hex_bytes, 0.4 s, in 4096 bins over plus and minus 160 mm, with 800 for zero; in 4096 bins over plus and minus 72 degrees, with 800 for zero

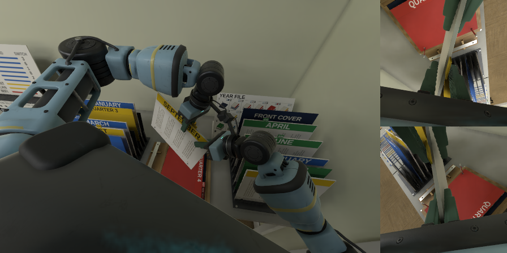R 32 397 307, -68 55 48, 66 17 73, 5. L -12 358 355, -32 94 8, -67 -17 -72, 21. Base. Head 30 45. Camera 680, 0 71 71, 100 0 0

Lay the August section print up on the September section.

7177FD87880080480BFFF7F57FF63D8027FD7F7CF9800800800800800
